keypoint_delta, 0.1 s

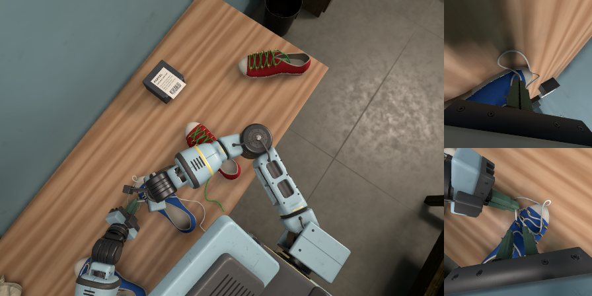R -237 1058 27, -36 93 -12, -22 4 98, 20. L -304 1112 7, 17 70 70, -45 -58 68, 1. Base. Camera 1175, 1 98 19, 100 -1 0

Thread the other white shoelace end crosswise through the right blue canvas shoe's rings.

R502503501495498498495498498 L513499500487504497484499503 B500500500
